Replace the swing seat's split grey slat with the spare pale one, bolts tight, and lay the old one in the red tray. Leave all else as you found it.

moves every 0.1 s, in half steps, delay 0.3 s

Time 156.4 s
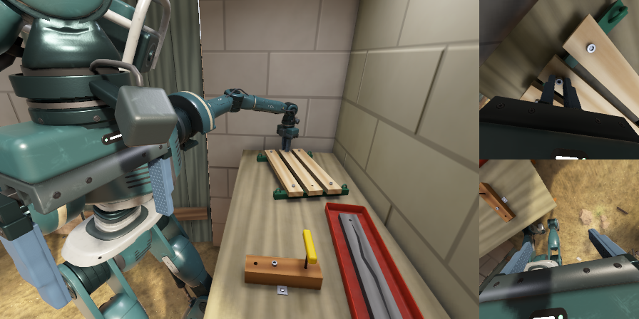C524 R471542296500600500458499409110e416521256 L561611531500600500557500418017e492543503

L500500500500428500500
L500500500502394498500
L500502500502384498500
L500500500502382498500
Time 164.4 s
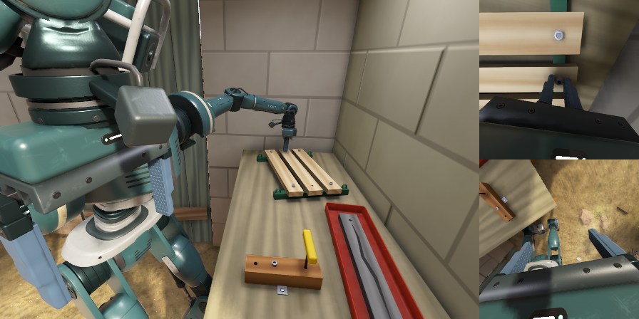C524 R471542296500600500458500409110e416521256 L561611530500600500500500600019e493542503

L500500500502382500500
L500500500502382500500
L500500500502382498500e498504504
L500500500502382498500
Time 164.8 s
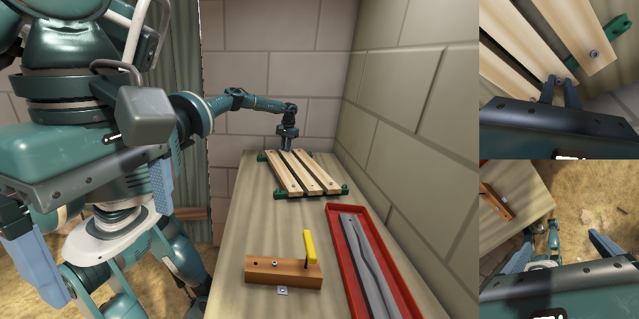C524 R471542296500600500458500409110e416521256 L561611530500600500424500565019e493541503

L500500498500382498500
L500500500500382500500
L500500500502382500500
L500502500502382500500
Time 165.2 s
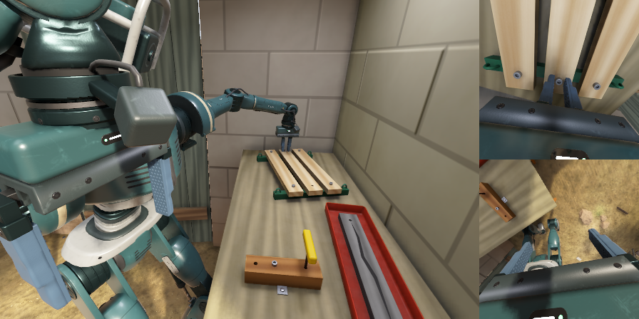C524 R471542296500600500458500409110e416521256 L561611530500600500402500482019e493542503

L500500500502382498500
L500498500502382498500
L500500500500408500481
L500500500500454500500
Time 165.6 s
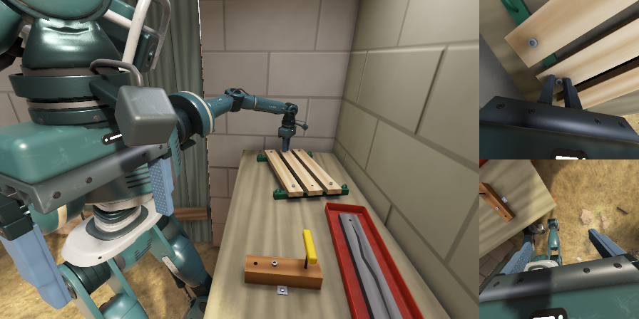C524 R471542296500600500458499409110e416521256 L561611530500600500441500419019e493542503

hold
hold
L500500500500528500500
L500500500498574500500
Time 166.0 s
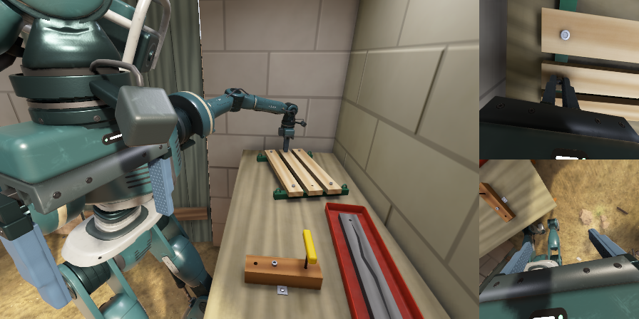C524 R471542296500600499458499409110e416521256 L561611531500600500501500400012e493542503

L500500500498606500500
L500500500498616502500
L500500500500618502500
L500500500498618500500
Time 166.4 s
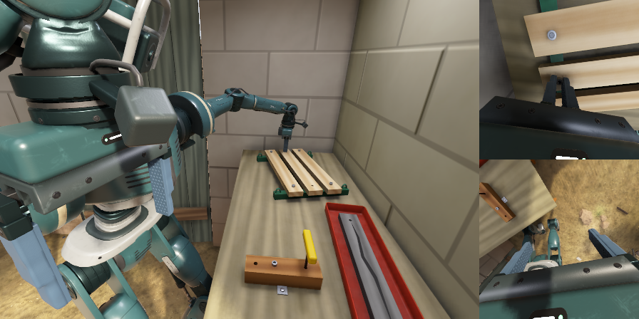C524 R471542296500600500458499409110e416521256 L561611531500600500467500406011e493542503

L500500500498618500500
L500500500498618502500
L500500500500618502500
L500500500498618502500
